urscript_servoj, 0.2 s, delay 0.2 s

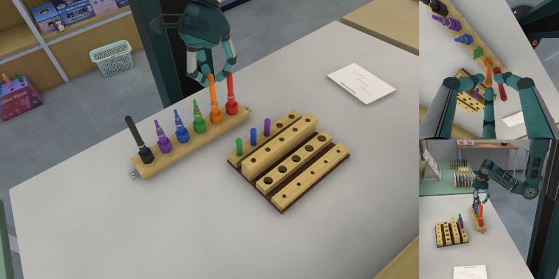R joints 20 -6 129 -31 -96 -138, 323 -150 171, -1 0 -100, -28 96 1, 22, tips 0 -19 152, 17 10 152, -17 10 152. Torso joints 817. Camera 746 -411 546, -56 31 -77, 59 80 -11
servoj([0.3515, -0.0967, 2.2438, -0.5477, -1.6773, -2.4026])
rq_move(217)
set_thumb([0.000, -0.019, 0.152])
set_index([0.017, 0.010, 0.152])
set_middle([-0.017, 0.010, 0.152])
set_torso([0.817])

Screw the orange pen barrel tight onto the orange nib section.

servoj([0.4960, -0.1681, 2.3087, -0.1493, -1.4531, -2.9452])
rq_move(230)
set_thumb([0.000, -0.015, 0.152])
set_index([0.013, 0.008, 0.152])
set_middle([-0.013, 0.008, 0.152])
